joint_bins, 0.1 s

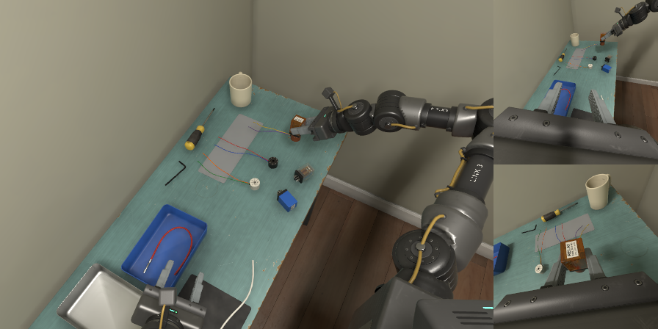R joints 62 105 -78 114 -21 -5 -75, 459 -609 141, 79 4 -62, -7 -99 -15, 34. L joints 96 28 -67 129 -57 -14 -78, 463 -35 323, 32 -81 -50, -93 -18 -31, 52. Torso joints 662. Camera 256 94 1033, 26 -48 -84, -88 -48 0

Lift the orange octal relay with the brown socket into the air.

128 125 135 130 118 129 147 3 124 125 127 121 131 130 121 120 128
